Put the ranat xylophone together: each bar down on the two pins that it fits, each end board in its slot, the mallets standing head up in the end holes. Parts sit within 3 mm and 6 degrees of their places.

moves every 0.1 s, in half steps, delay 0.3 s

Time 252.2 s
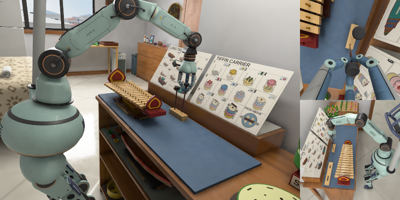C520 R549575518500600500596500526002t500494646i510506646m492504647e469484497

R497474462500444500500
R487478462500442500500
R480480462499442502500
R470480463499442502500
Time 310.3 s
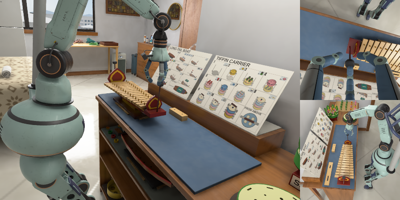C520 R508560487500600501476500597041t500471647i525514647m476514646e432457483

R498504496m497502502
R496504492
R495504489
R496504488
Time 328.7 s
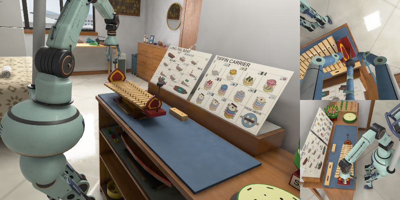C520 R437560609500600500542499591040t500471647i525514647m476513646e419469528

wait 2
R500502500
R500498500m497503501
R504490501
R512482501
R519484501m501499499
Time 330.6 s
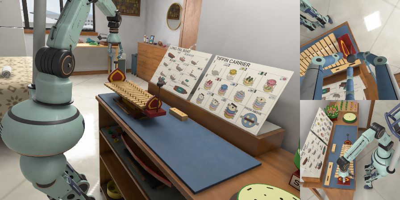C520 R438554606500600500542500591042t500471647i525514647m475515647e419467525

R432484437
R433486435
R435488436
R445492446
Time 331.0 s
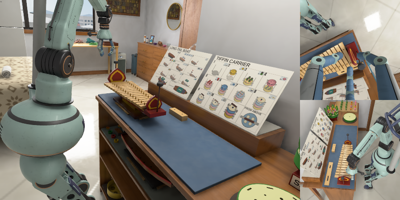C520 R426550594500600501542499591042t500471647i525514647m475514647e415460514

R456498458
R476502479
R492500494
R500500500
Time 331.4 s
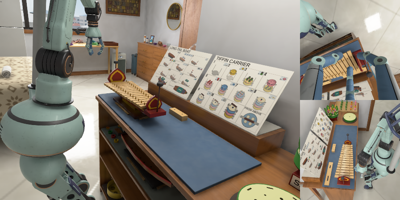C520 R413548581501600501542499591042t500471647i525514647m475514647e411455501

hold
hold
hold
hold
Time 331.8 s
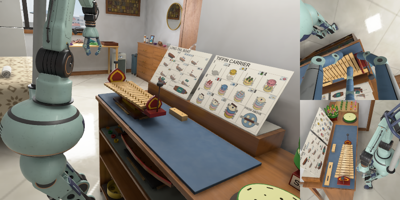C520 R411548580500600500542500591042t500471647i525514647m475514647e410454499

hold
hold
hold
hold
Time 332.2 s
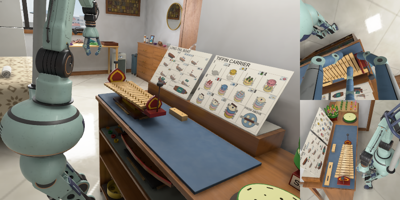C520 R411548580500600500542500591042t500471647i525514647m475514647e410454499

hold
hold
hold
hold
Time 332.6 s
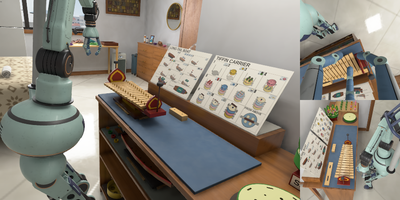C520 R411548580500600500542500591042t500471647i525514647m475514647e410454499

done
